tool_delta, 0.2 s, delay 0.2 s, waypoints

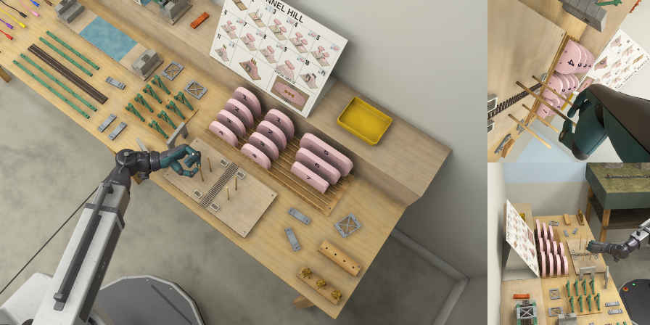R -133 1261 462, 86 20 -46, 45 10 89, 0, tips 18 37 104, 20 56 103, 6 33 79, -8 30 74, -17 29 64. Base. Camera 1386, 0 93 36, 100 0 0

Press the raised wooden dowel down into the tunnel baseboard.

R499500500500499501507t500491501i498510502m500503505r500501503l499501503 B500500500
